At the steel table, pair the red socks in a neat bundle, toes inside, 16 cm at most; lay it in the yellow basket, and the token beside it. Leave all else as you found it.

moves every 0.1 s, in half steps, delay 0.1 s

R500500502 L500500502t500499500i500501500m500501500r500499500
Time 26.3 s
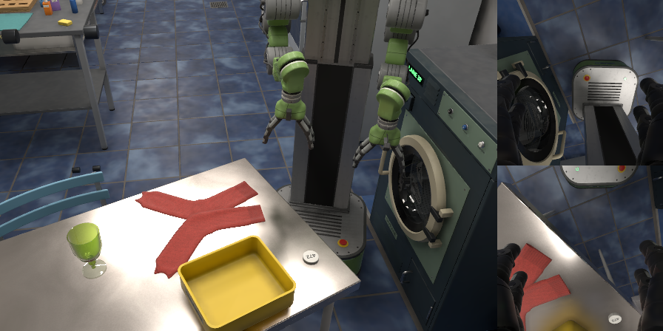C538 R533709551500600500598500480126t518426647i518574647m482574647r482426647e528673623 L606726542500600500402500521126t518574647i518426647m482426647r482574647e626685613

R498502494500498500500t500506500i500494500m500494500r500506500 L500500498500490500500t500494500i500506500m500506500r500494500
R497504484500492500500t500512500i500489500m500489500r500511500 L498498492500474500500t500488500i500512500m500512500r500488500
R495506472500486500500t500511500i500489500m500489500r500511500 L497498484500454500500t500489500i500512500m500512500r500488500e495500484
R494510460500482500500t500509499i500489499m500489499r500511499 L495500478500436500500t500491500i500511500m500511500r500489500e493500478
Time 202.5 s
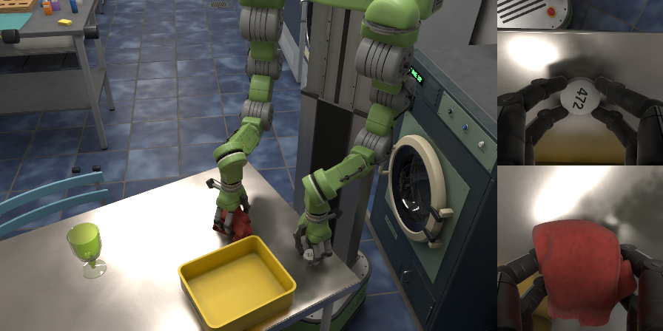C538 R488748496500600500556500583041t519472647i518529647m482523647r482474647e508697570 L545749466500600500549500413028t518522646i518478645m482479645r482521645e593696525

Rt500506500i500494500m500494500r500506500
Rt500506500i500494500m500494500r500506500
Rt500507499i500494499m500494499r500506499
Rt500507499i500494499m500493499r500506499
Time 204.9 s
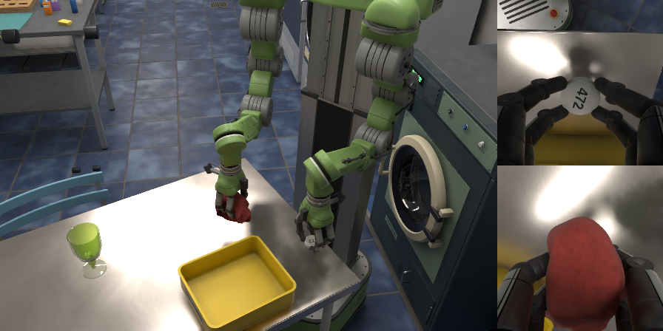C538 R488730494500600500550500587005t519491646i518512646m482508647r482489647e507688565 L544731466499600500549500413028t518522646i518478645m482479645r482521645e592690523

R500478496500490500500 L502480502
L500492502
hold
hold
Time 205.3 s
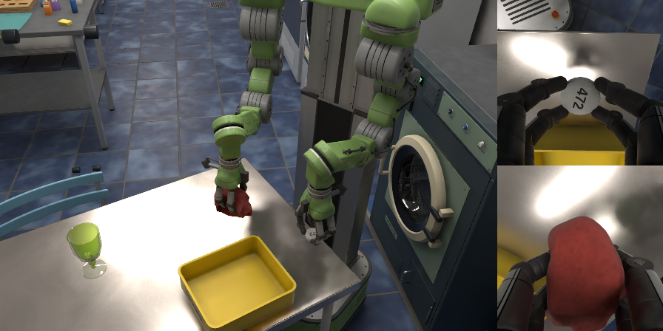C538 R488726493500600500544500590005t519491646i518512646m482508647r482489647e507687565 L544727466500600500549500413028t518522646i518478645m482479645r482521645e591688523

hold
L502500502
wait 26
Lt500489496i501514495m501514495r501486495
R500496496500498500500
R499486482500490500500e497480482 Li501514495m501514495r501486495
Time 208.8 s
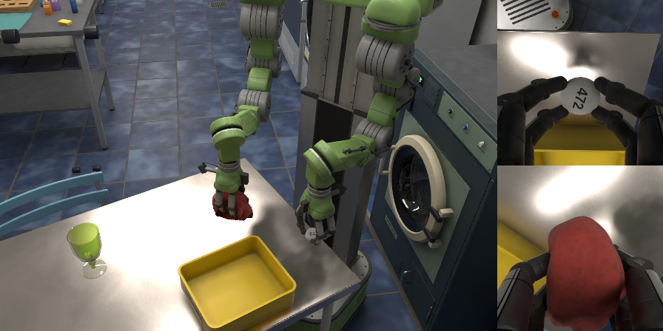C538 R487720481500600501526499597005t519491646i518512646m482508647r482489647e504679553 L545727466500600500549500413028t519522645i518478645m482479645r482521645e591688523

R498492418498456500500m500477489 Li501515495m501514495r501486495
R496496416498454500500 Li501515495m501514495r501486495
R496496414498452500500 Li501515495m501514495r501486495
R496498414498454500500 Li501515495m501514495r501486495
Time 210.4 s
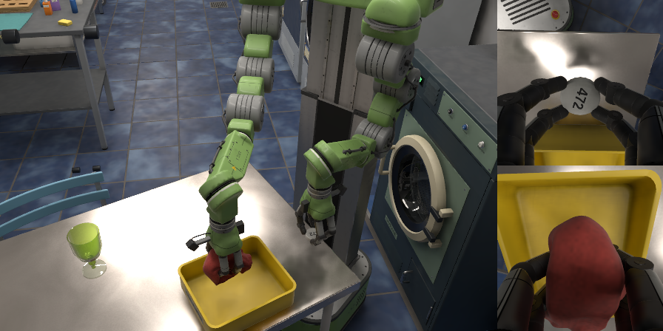C538 R485724433500600500451500587004t519492646i518512646m482508647r482489647e499658510 L545727466500600500549500413028t518522645i518478645m482479645r482521645e591688523

Li502515495m502515495r502486495
Li502515495m502515495r502486495
Re500512496 Li502515495m502515495r502486495
R500512504 Li502515495m502515495r502486495
R500534502 Li502515495m502515495r502486495
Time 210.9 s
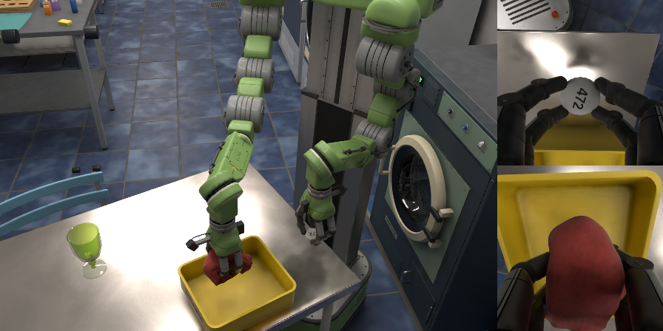C538 R485725433500600500451500587004t519492646i518512646m482508647r482489647e499660510 L545728466500600500549500413028t518522645i518478645m482479645r482521645e591688523

R500552500 Li502515495m502515495r502486495
R500566502 Li502515495m502515495r502486495
R498562502 Li502515495m502515495r502486495
R498550502 Li502515495m502515495r502486495
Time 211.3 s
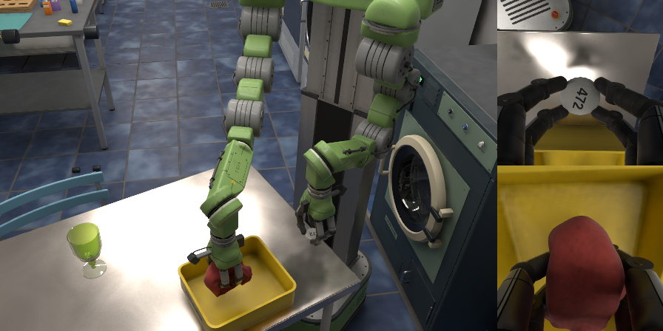C538 R485739433500600500451500587004t519492646i518512646m482508647r482489647e498661508 L545727466500600500549500413028t518522645i518478645m482479645r482521645e591688523

R500540502 Li502515495m502515495r502486495
R500534502 Li502515495m502515495r502486495
R500522502t499507497i500486494m500485493r500514494 Li502515495m502515495r502486495
R500508502t499483502i500511501m500513501r500489501 Li502515495m502515495r502486495
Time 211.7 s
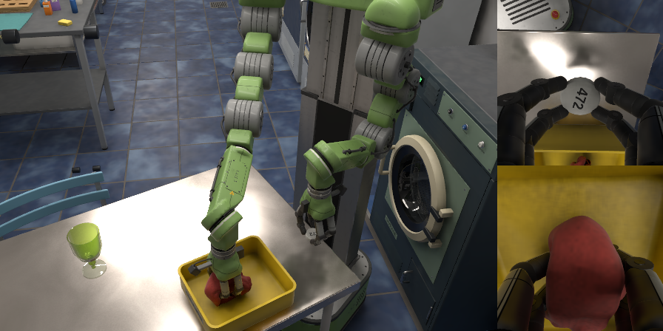C538 R485746433500600500451500587004t519492646i518512646m482508647r482489647e498659505 L545727466500600500549500413028t518522645i518478645m482479645r482521645e591688523

Rt499461503i500538502m500542502r500461502e500508500 Li502515495m502515495r502486495
Rt500457501i500545501m500549500r500454500 Li502515495m502515495r502486495
Rt500464497i500539498m500543497r500461498 Li502515495m502515495r502486495
Ri500519497m500520497r500476496 Li502515495m502515495r502486495
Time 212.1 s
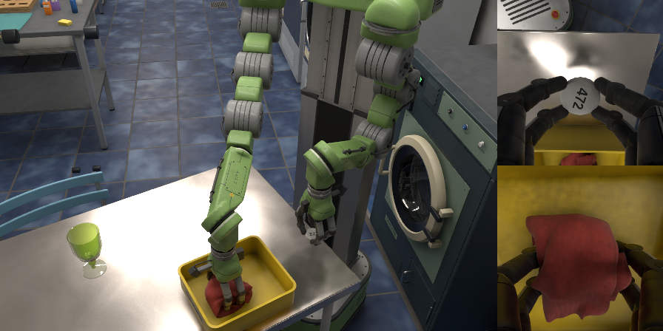C538 R485747433500600500451500587087t519449648i518552648m482552648r482448648e498660506 L545727466500600500549500413028t518522645i518478645m482479645r482521645e591689523

Rt500493498i500506498m500507498r500492498 Li502515495m502515495r502486495
Rr500499500 Li502515495m502515495r502486495
Rr500502500 Li502515495m502515495r502486495
Li502515495m502515495r502486495
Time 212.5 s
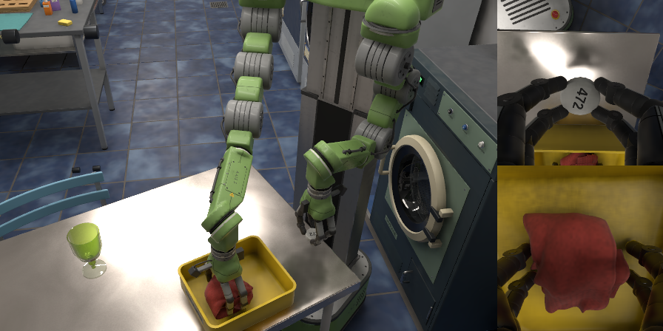C538 R485747433500600500451500587100t519441646i518558646m482558646r482441647e498660506 L545727466500600500549500413028t518522645i518478645m482479645r482521645e591689523

Li502515495m502515495r502486495
Li502515495m502515495r502486496
Li502515495m502515495r502486496
Ri500501500 Li502515495m502515495r502486495
R500492504t500495500i500506500m500505500r500495500 Li502515495m502515495r502486495
R500480504t500497500i500502500m500501500r500499500 Li502515495m502515495r502486495
R502474506t500496500i500505500m500505500r500495500 Li502515495m502515495r502486495
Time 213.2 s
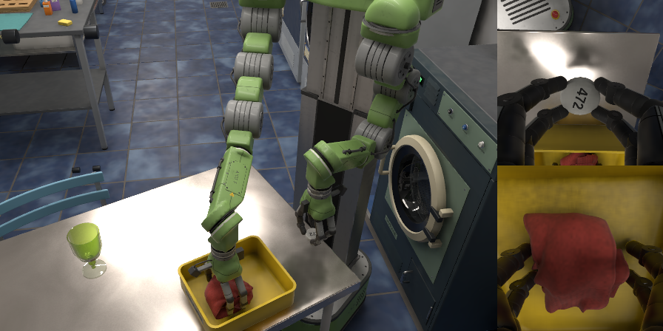C538 R485746433500600500451500587106t519439646i518561646m482561646r482440646e498661507 L545727466500600500549500413028t518522645i518478645m482479645r482521645e591689523

R500472504t500499500i500499500m500499500r500501500e500498502 Li502515495m502515495r502486495
R500468504t500497500i500504500m500504500r500496500 Li502515495m502515495r502486495
R500462504t500499500i500499500m500499500r500501500 Li502515495m502515495r502486495
R502458506t500498500i500503500m500504500r500496500 Li502515495m502515495r502486495
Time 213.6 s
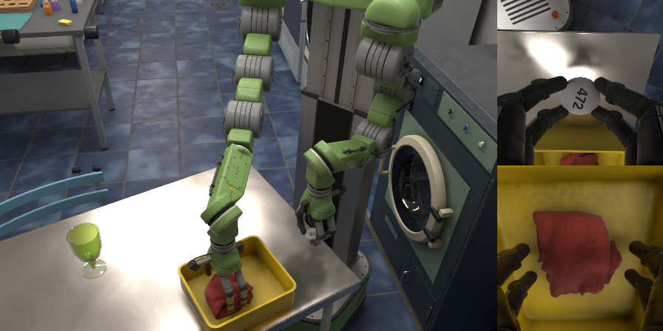C538 R485739433500600499451501587111t519436646i518563647m482563647r482438647e498662509 L545727466500600500549500413028t518522645i518478645m482479645r482521645e591688523

R500444502t500500501i500499500m500499500r500500501 Li502515495m502515495r502486495
R500446504t500498500i500503500m500503500r500497500 Li502515495m502515495r502486495
R500456504t500499500r500498500 Li502515495m502515495r502486495
R500474504 Li502515495m502515495r502486495
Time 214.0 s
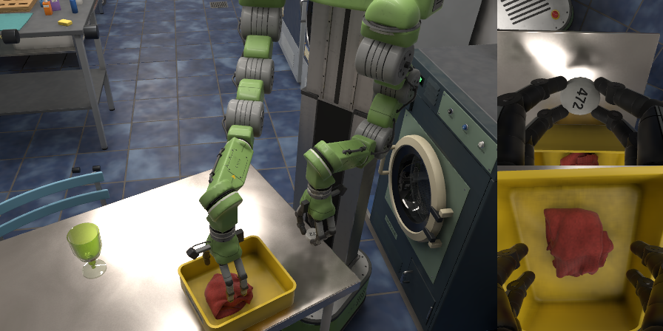C538 R485728433500600499451501587114t519434646i518564647m482564647r482436647e499661510 L545727466500600500549500413028t518522645i518478645m482479645r482521645e591688523

R500488502 Li502515495m502515495r502486495
Li502515495m502515495r502486495
Li502515495m502515495r502486495
Li502515495m502515495r502486495
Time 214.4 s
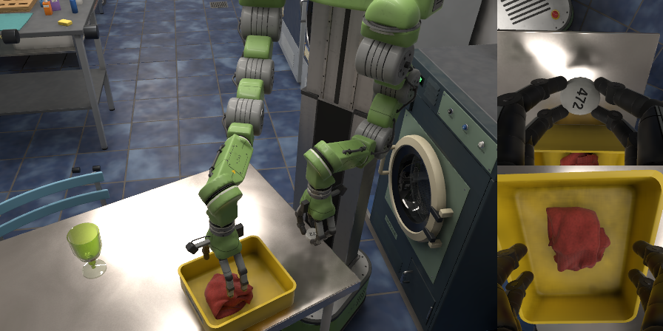C538 R485726433500600500451500587116t519434646i518566646m482566646r482434647e498661509 L545727466500600500549500413028t518522645i518478645m482479645r482521645e591688523

R490492508 L488496495i502515495m502515495r502486495
R471486515 L469492485i502515495m502515495r502486495
R453484522 L443492471i502515495m502515495r502486495
R439486529 L422496460i502515495m502515495r502486495
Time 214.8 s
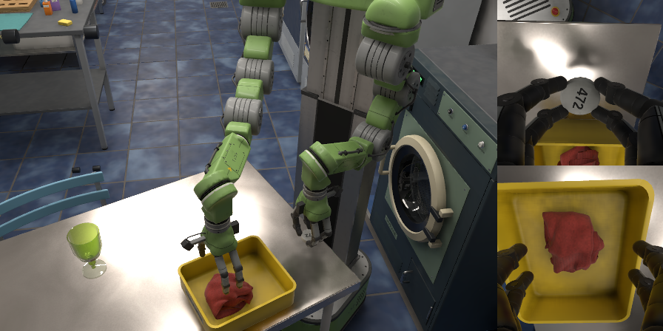C538 R480724435500600499451501587116t519434646i518566646m482566646r482434647e496661511 L538727462500600500549500413028t518522645i518478645m482479645r482521645e586688517

R433490531 L412498456i502515495m502515495r502486495
R435492529 L410502454i502515495m502515495r502486495
R441494527 L412508454i502515495m502515495r502486495
R449496526 L418510458i502515495m502515495r502486495
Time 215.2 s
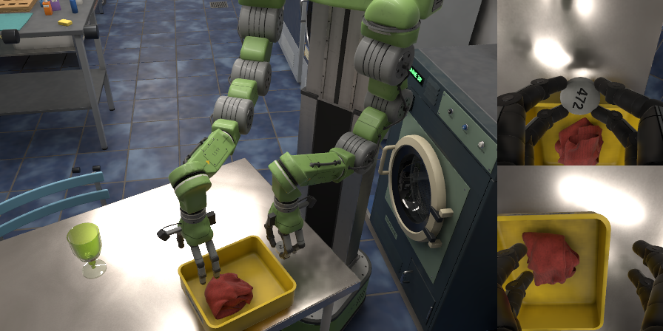C538 R465722441500600499451501587116t519434646i518566646m482566646r482434647e489662515 L518728452501600501549500413028t518522645i518478645m482479645r482521645e571688502

R461498520 L437508467i502515495m502515495r502486495
R475496513 L459504478i502515495m502515495r502486495
R488496509 L478502489i502515495m502515495r502486495
Li502515495m502515495r502486495
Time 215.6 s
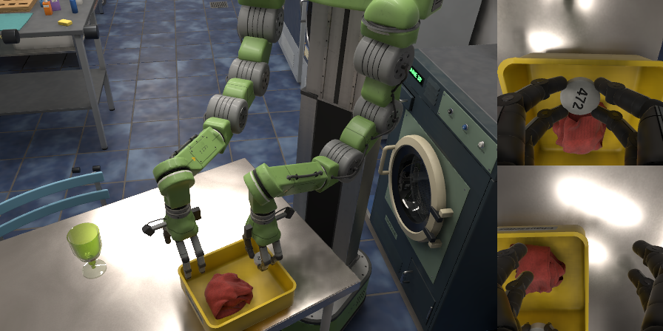C538 R459722444500600500451501587116t519434646i518566646m482566646r482434647e486662516 L508729446500600500549500413028t518522645i518478645m482479645r482521645e563688496

Li502515495m502515495r502486495
Li502515495m502515495r502486495
Li502515495m502515495r502486495
L500510502i502515495m502515495r502486495
